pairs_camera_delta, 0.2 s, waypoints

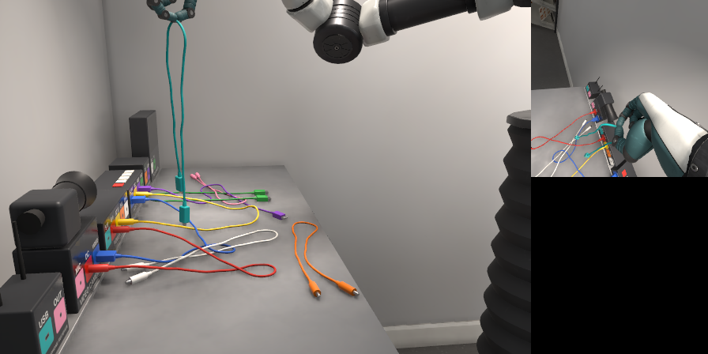R -147 -244 686, 0 96 26, -69 20 -70, 0, tips 18 38 107, 19 51 109, 6 45 62, -10 43 56, -23 42 50. Base. Camera 1132, 0 -96 -26

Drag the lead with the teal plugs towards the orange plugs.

position x=-1 y=+1 z=+0 grip=+1 thumb thumb_x=+2 thumb_y=+17 thumb_z=-12 index index_x=+4 index_y=-18 index_z=-14 middle middle_x=+0 middle_y=+1 middle_z=+0 ring ring_x=+0 ring_y=+0 ring_z=+0 little little_x=+0 little_y=+0 little_z=+0 | base forward=+22 left=+48 turn_left=+0.0
